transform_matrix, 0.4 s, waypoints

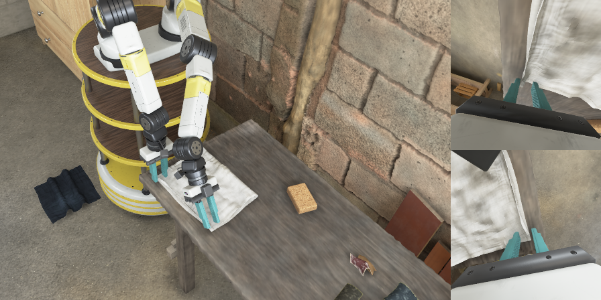R 574 -259 24, 7 -3 -100, 6 -100 4, 30. L 846 -220 28, 58 -4 -81, -9 99 -12, 30. Camera 1625 -768 1379, -55 42 -73, 58 82 3
right matrix: 0.996 0.061 0.065 0.574 0.063 -0.998 -0.031 -0.259 0.063 0.035 -0.997 0.024; gripper: 0.030
left matrix: -0.807 -0.092 0.584 0.846 -0.142 0.989 -0.041 -0.220 -0.574 -0.116 -0.811 0.028; gripper: 0.030

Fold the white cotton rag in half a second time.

right matrix: 0.996 0.060 0.067 0.576 0.062 -0.998 -0.033 -0.282 0.064 0.037 -0.997 0.047
left matrix: -0.809 -0.093 0.581 0.846 -0.144 0.989 -0.043 -0.243 -0.570 -0.119 -0.813 0.051
